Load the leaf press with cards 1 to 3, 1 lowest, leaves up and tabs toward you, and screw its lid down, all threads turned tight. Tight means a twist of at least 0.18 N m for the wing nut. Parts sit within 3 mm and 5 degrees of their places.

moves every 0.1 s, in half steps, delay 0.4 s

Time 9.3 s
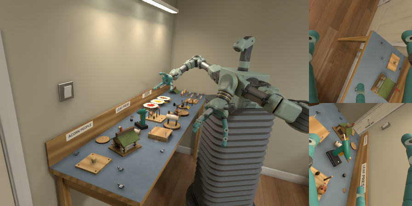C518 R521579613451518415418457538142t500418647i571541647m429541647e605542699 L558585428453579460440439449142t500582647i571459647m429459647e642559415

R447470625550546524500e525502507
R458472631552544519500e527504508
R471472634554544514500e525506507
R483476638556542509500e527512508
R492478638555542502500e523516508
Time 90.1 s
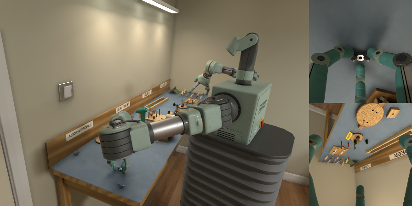C518 R591585614480579558411460523140t500422647i567539647m432539647e671553583 L471644446500600500402500480026t500520646i519490647m481489647e480570378

L502470499
L502460499
L502442499500496500500
L503418501500490500500
L507394512500482500500
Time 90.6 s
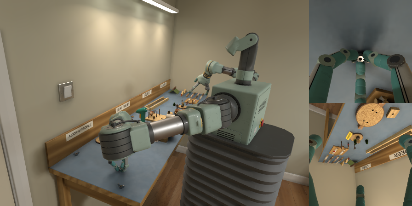C518 R591585614480579558411460523140t500422647i567539647m432539647e671553583 L471643446500600500402500480012t500513646i512494646m487493646e480569378

L514384529500476500500
L527398562500474500500
L540424594500474500500
L548448617500476500500
L552458626500476500500
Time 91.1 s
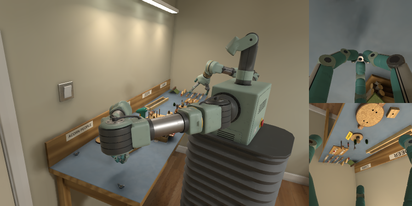C518 R591585614480579558411460523140t500422647i567539647m432539647e672553583 L472630446500600500403500475011t500513646i512494646m487493646e480564377

L553464628500476500500
L556468626500476500500
L556476626500476500500
L556484626502476499500
L555490629502476499500
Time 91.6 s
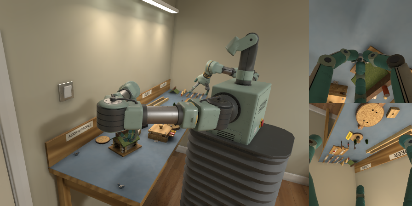C518 R591585614480579558411460523140t500422647i567539647m432539647e671553583 L479614466499600500409499458011t500513646i512494646m487493646e474555396

L554496627502476499500i497500499m505502497
L555496629502476499500
L553496628503476501500
L554496627503476501500
L554498627501478502500
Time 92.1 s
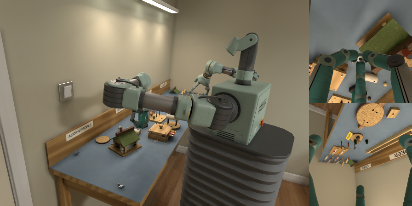C518 R591585614480579558411460523140t500422647i567539647m432539647e672553583 L491609494500600499419499442011t500513646i512494646m487493646e472547426

L554498627502478499500
L554498627502476499500
L554504625502476499500
L551514619503474501500
L537544586501476502500
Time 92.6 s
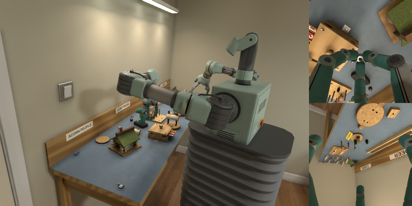C518 R591585614480579558411460523140t500422647i567539647m432539647e672553583 L502609522500600499430499428011t500513646i512494646m488493646e481544456

L521572550503478501500
L506584515502486499500
L501572502502492499500
L500544496
hold
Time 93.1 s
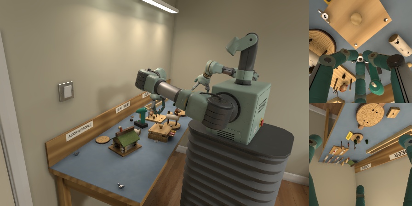C518 R591585614480579558411460523140t500422647i567539647m432539647e671553583 L514611549500600499445499417011t500513646i512494646m488493646e498546480

L503502497
hold
hold
hold
hold
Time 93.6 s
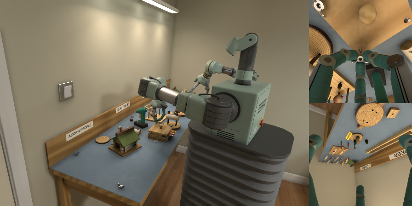C518 R591585614480579558411460523140t500422647i567539647m432539647e671553583 L514625551500600499450499413011t500513646i512494646m488493646e500555483

hold
L498496494
hold
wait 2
L502506495
L502512495
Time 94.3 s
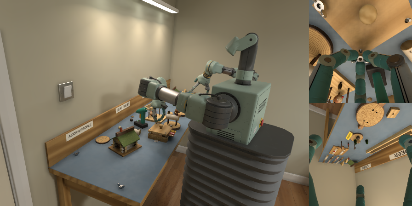C518 R591585614480579558411460523140t500422647i567539647m432539647e671553583 L514625551500600499450499413011t500513646i512494646m488493646e500555483

L504516494
L503510497
L501508497
L501506497
L500506496
L500506496501508502500
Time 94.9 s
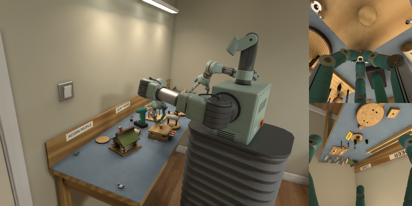C518 R591585614480579558411460523140t500422647i567539647m432539647e671553583 L514627551500600499450499413011t500513646i512494646m488493646e500557483

L501504497502544499500
L501500497502588499500
L501500497499622498500i497501499m503502499
L499500498500636500500
L499500498500638500500
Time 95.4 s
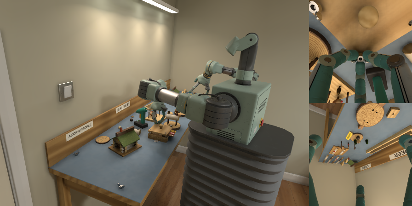C518 R591585614480579558411460523140t500422647i567539647m432539647e671553583 L514629551500600499449499414011t500513646i512494646m488493646e500558483

L501500497502630499500
L501500497500592500500
L501500497500548500500
L501500497500516500500
hold
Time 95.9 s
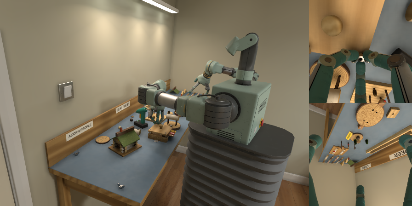C518 R591585614480579558411460523140t500422647i567539647m432539647e671553583 L514629551500600500403500476011t500514646i511494646m488493646e499564482

hold
hold
Lt500501500i501499500m500500499
Lt500507501i506496501m495497501
Lt500510501i509494501m492495501
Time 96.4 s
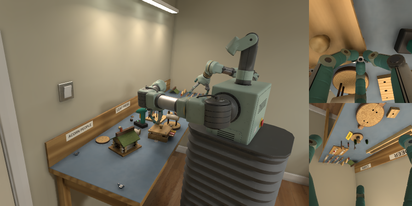C518 R591585614480579558411460523140t500422647i567539647m432539647e671553583 L514629551500600500401500517011t500513646i511494646m488493646e499568482

Lt500510501i509494501m492495501
Lt500506500
Lt500502500
hold
L501494497
L501478497
L501460497
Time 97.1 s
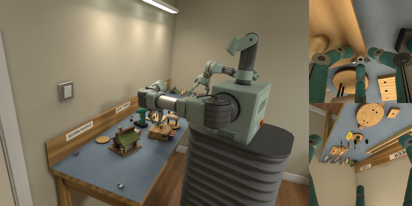C518 R591585614480579558411460523140t500422647i567539647m432539647e671553583 L514630551500600500402500517032t500524647i520488647m480488647e499568482

L500442496500496500500
L498436486500492500500
L488444453500484500500
L476456414500476500500
L466466384500470500500
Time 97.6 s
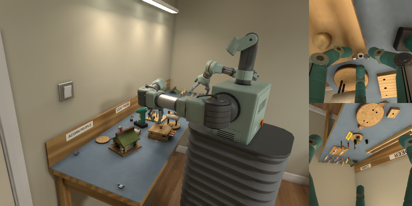C518 R591585614480579558411460523140t500422647i567539647m432539647e671553583 L514626551500600500401500517034t500524647i522488647m479488647e499566482

L462468371500466500500
L463470368500466500500
L465470367499466498500
L466472369499466498500
L463474368499466498500
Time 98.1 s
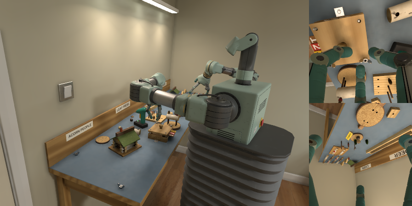C518 R591585614480579558411460523140t500422647i567539647m432539647e671553583 L510616537500600500400500502034t500524647i522488647m479488647e490557472

L463480368498466501500
L460484367498466501500
L462490366498466501500
L462494366499464498500
L465496367499466498500
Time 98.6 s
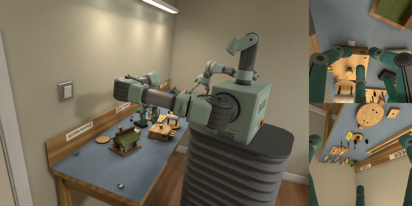C518 R591585614480579558411460523140t500422647i567539647m432539647e672553583 L502610509500600501403500477034t500524647i522488647m479488647e477549446

L463498368499466498500
L463502368498466501500
L462506366498466501500
L465512367498466501500
L463516368500466500500
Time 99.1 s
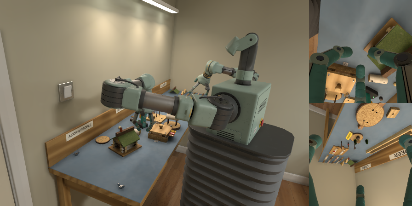C518 R591585614480579558411460523140t500422647i567539647m432539647e672553583 L494609481500600501412501453034t500524647i522488647m479488647e472545417

L464522370500466500500
L464524370500466500500
L464526370498466501500
L465528372498466501500
L465534373498464501500
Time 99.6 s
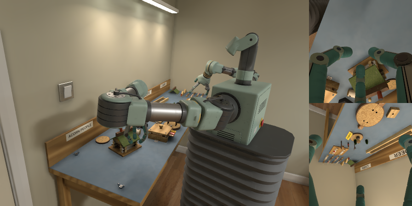C518 R591585614480579558411460523140t500422647i567539647m432539647e672553583 L486611453500600501427501432034t500524647i522488647m479488647e477548386

L468544385500464500500
L478564418500468500500
L489582455500472500500
L497582484498482501500
L500568496
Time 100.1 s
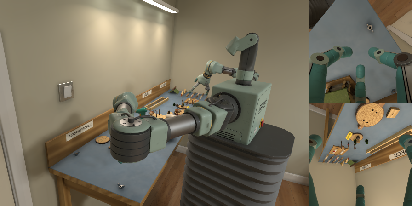C518 R591585614480579558411460523140t500422647i567539647m432539647e671553583 L478618425500600501447500415034t500524647i522488647m479488647e492557359

L500540500501496502500
hold
hold
hold
hold
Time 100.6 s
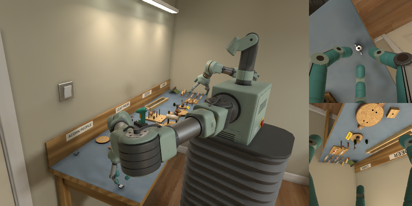C518 R591585614480579558411460523140t500422647i567539647m432539647e671553583 L476634417500600500461500408034t500524647i522488647m479488647e498561352

hold
hold
L503498503
hold
L503498503
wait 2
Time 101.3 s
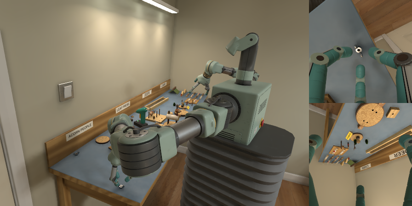C518 R591585614480579558411460523140t500422647i567539647m432539647e671553583 L476635417500600501462501408034t500524647i522488647m479488647e498561352

hold
L503512501497498499500
L503526503
L503536503
L503536501500498500500
L502530499
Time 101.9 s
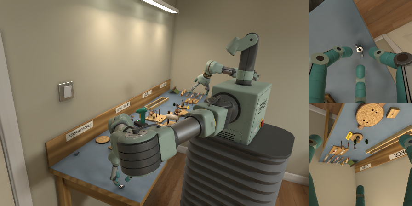C518 R591585614480579558411460523140t500422647i567539647m432539647e671553583 L476635418500600501462501408034t500524647i522488647m479488647e498561352

L502526499
hold
L502506499
hold
hold
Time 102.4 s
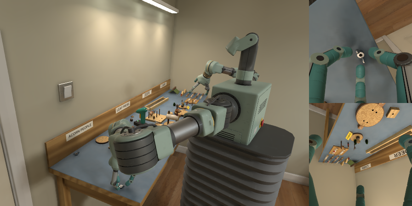C518 R591585614480579558411460523140t500422647i567539647m432539647e671553583 L476642418500600500463500407034t500524647i522488647m479488647e496562354

Lt500491500i493504500m507504500
Lt500488500i490505500m510506500
Lt500489500i489506500m511506500
Lt500497498i496502498m504502498
Lt500497498i496502498m504502498
Lt500495498i496503498m504503498
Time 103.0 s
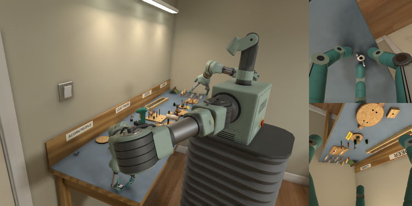C518 R591585614480579558411460523140t500422647i567539647m432539647e671553583 L476644419500600500463500407027t500520647i519489647m481489647e495562355

L502494499
L502484499
L502476499i498503499m502503499
L501468497
L502456499500502500500
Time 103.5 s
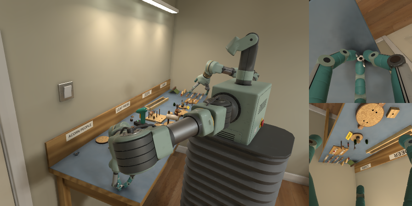C518 R591585614480579558411460523140t500422647i567539647m432539647e671553583 L476644418500600500463500407012t500514646i512493646m489493646e495562355

L502438499500506500500
L502414506500514500500
L507392517500522500500
L514398544500526500500
Re498500501 L526426580500528500500e445472565
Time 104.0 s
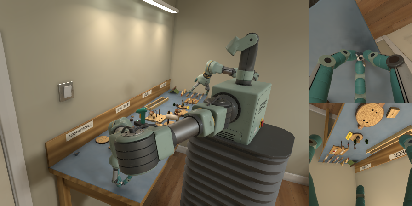C518 R591585614480579558411460523140t500422647i567539647m432539647e671553583 L476638418500600500463500407011t500514647i511493646m489493646e496562354

L535462611499528498500i499503499m501504499e424468596
L537484628499526498500
L541494631500526500500
L543498630500524500500
L548498627500524500500
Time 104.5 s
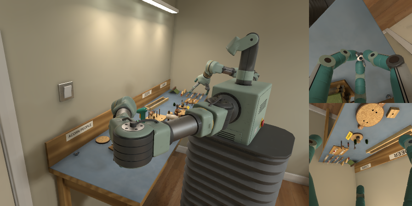C518 R591585614480579558411460523140t500422647i567539647m432539647e671553583 L479620427500600500448500415011t500514647i511493646m489493646e494558356

L554498625500524500500
L563498621502524499500
L571498615502524499500
L583498608502524499500
L593498600502526499500
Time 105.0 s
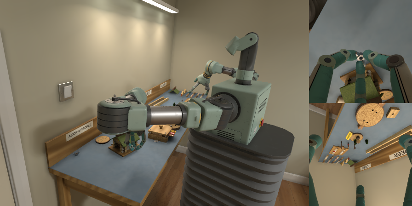C518 R591585614480579558411460523140t500422647i567539647m432539647e671553583 L489619458500600499431499427011t500514647i512493646m488493646e475552390

L596498596503526501500
L589498601502526499500
L579498608502524499500
L569498614502526499500
L565498616502524499500
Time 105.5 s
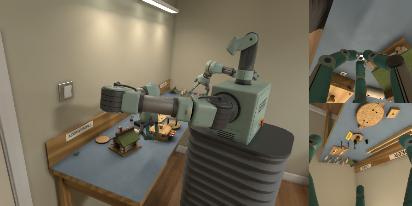C518 R591585614480579558411460523140t500422647i567539647m432539647e672553583 L506619482500600499419499441011t500514647i512493646m488493646e472549422

L562496615500524500500
L557502602500522500500
L545510581502520499500
L529524553502514499500
L513532525
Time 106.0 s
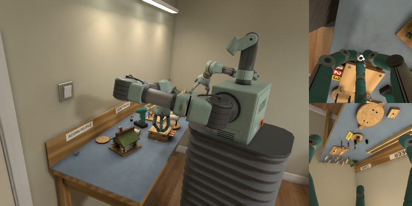C518 R591585614480579558411460523140t500422647i567539647m432539647e672553583 L520619504500600499410500456011t500514647i512493646m488493646e477548447

L503532507
hold
L500506496
hold
hold
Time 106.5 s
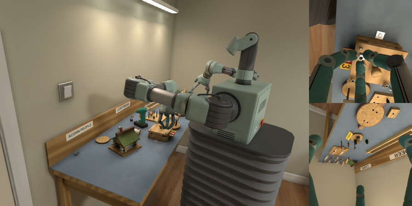C518 R591585614480579558411460523140t500422647i567539647m432539647e671553583 L528623519500600499406500466011t500514647i512493646m488493646e485552464

hold
hold
hold
L499498494
hold
hold
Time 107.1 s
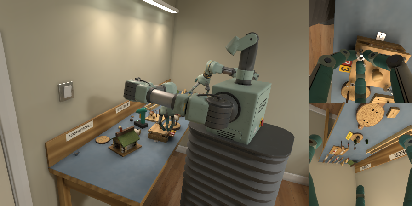C518 R591585614480579558411460523140t500422647i567539647m432539647e672553583 L528625519500600499406500466011t500514647i512493646m488493646e485554465

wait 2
L499504498
L500512500
L500514500
L502510499
L501506497
L501506497
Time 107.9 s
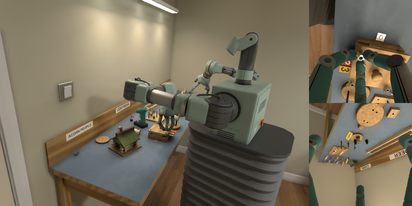C518 R591585614480579558411460523140t500422647i567539647m432539647e671553583 L528625518500600499406500466011t500514647i512493646m488493646e485554464

L500506496
L501506497501508502500e498522501
L501504497500546500500e500534500
L499502498502590499500
L498500496502622499500
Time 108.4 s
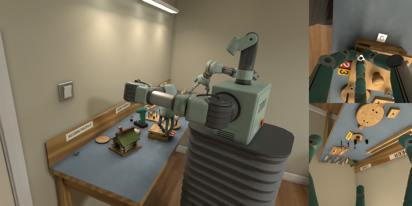C518 R591585614480579558411460523140t500422647i567539647m432539647e671553583 L528628519500600499406500466011t500514647i512493646m488493646e485557465

L498500496502634499500t500495498i499505499m500501500
L499500498500636500500
L499500498500630500500
L499498498500592500500
L499500498500550500500
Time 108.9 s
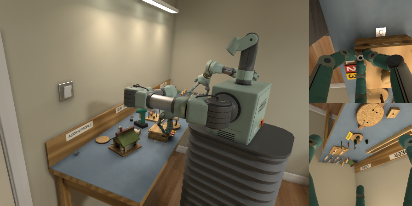C518 R591585614480579558411460523140t500422647i567539647m432539647e671554583 L528629519500600500400500507011t500513647i512491646m489495646e484563464

hold
hold
Lm501501499
Lt500497499i499504499
Lt500499500i500502500m500501500
